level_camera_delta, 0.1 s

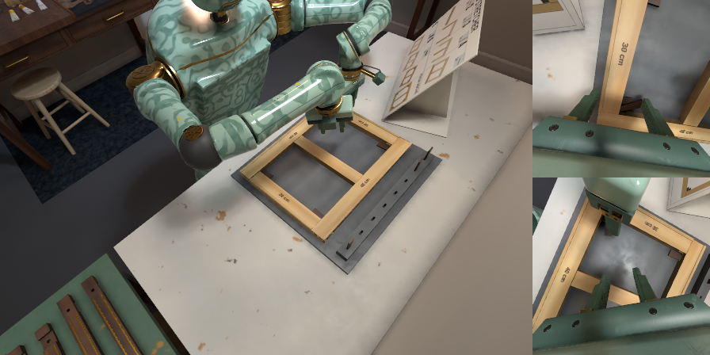R 139 599 568, 22 94 26, 97 -19 -13, 40. L 191 640 682, 1 100 -7, -71 -4 -70, 73. Base. Camera 688, -6 82 57, 100 7 0

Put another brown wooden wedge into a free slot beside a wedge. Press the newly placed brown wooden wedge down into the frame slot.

R490492438480480494500 L502501491507500501517 B500500500
